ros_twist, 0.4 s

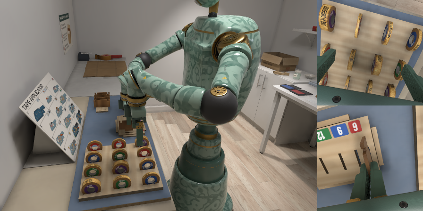R 422 43 87, 0 -1 -100, -4 100 -1, 4. L 399 276 170, 0 0 -100, -6 100 0, 110. Base. Camera 448 947 602, -17 -89 -43, -99 17 4

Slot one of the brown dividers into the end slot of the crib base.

right_twist: {linear: {x: -0.003, y: -0.002, z: -0.028}, angular: {x: 0.00, y: 0.00, z: 0.02}}
right_gripper: {position: 0.000}
left_twist: {linear: {x: 0.000, y: 0.000, z: 0.000}, angular: {x: 0.00, y: 0.00, z: 0.00}}
left_gripper: {position: 0.110}
cmd_vel: {linear: {x: 0.000, y: 0.000}, angular: {z: 0.000}}
